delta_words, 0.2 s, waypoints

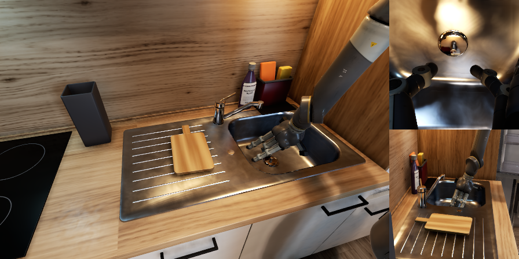R 350 598 612, -9 94 33, -97 0 -25, 57, tips 0 -41 176, 30 112 167, 0 39 179, -30 112 167. Camera 1416, 0 62 78, 100 1 0

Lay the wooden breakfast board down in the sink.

R left 9 up 47 away 5 tipnear 2 tipright 1 open 50t500472500i500508494m500528500r500509492
